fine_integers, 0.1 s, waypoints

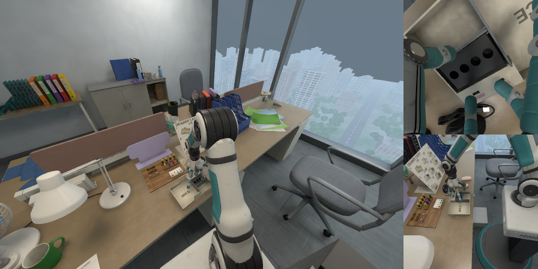R 493 -122 812, -15 -3 -99, 98 15 -15, 67, tips 0 -42 147, 98 -32 141, 24 33 146, -24 34 147, -101 -33 139. Base. Camera 17 141 1550, 68 -42 -60, -52 -85 0
49341,-12158,81235,-19858,-23079,1857,6688,0,-4153,14663,9778,-3181,14097,2424,3345,14628,-2429,3364,14672,-10083,-3256,13918,0,0,0

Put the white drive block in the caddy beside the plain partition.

50579,-11104,84083,-19906,-22945,1829,8197,0,-4919,14663,10936,-3553,13278,2901,4016,14626,-2897,4017,14669,-11120,-3604,13101,-15,-10,0
